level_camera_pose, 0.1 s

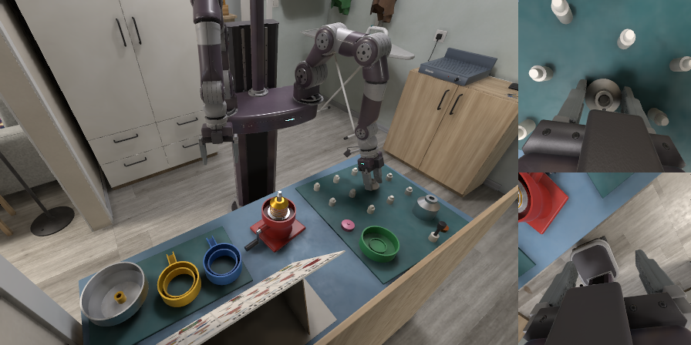R -137 529 706, 1 99 -14, -100 0 -8, 94. L 447 707 770, 26 91 -32, -78 0 -63, 56. Base. Camera 740, -1 64 77, 100 1 0
R466632426501599486400500492094 L612677442526591468422500437056 B500500500

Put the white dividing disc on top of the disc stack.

L611672442526591467422500438053
